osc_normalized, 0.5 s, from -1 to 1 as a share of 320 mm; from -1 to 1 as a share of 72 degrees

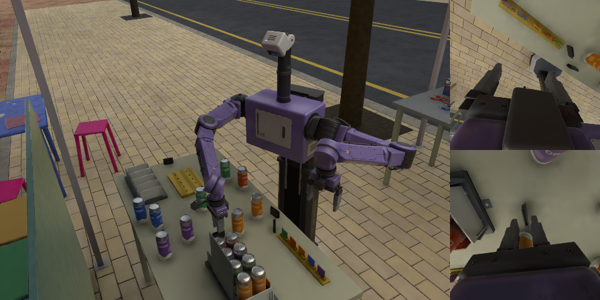R 563 52 67, -1 0 -100, -34 -94 0, 27. L 351 390 230, 0 0 -100, 0 -100 0, 94. Base. Camera 1323 878 1057, -62 -62 -49, -68 73 -6

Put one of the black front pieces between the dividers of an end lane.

[0.000, -0.009, -0.043, 0.000, 0.000, 0.000, 0.42, 0.000, 0.000, 0.000, 0.000, 0.000, 0.000, -1.00, 0.000, 0.000, 0.000]
